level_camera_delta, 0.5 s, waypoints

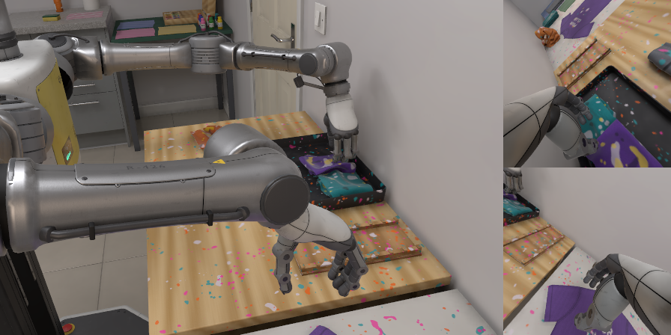R 67 446 461, -8 100 -1, 97 8 22, 59, tips 12 13 134, 25 88 135, 7 88 135, -11 89 131. L 196 528 1009, 3 94 34, -21 -32 92, 36, tips 14 -25 134, 25 -77 136, 7 -77 135, -11 -78 132. Base. Camera 1427, -2 49 87, 100 4 0

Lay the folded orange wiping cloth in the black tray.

R500500500500500500501t500500500i500499500m500500500r500499500 L495486496492500499513t499507500i500493500m500494500r500494500 B500500500
